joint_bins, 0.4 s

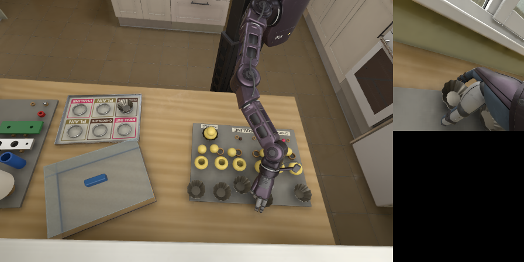R joints 75 46 -87 44 -127 47 -100, 658 -460 33, 26 10 -96, 51 -86 5, 80, tips 12 -7 104, 20 86 105, 5 86 105, -8 34 55, -18 33 50. Torso joints 648. Base. Camera 628 -788 770, -39 29 -87, 48 87 7

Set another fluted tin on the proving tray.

128 130 128 132 127 129 130 252 128 128 128 128 128 128 128 128 128 128 128 128 128 128 128 128 128 128 128
